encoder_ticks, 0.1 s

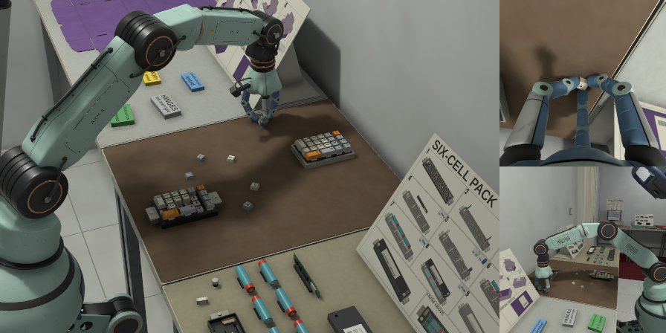R joints -20 34 65 -5 69 -58, 575 196 16, 0 -1 -100, 18 98 -1, 14, tips 0 -14 146, 14 8 147, -13 7 147. Torso joints 86. Base. Camera -119 -1418 1199, 30 74 -61, 93 -37 1
1824,2439,2785,1987,2829,1386,14,0,-14,146,14,8,147,-13,7,147,86,0,0,2048

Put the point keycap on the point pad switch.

1824,2421,2785,1988,2847,1403,0,0,-11,145,8,5,144,-7,4,144,86,0,0,2048
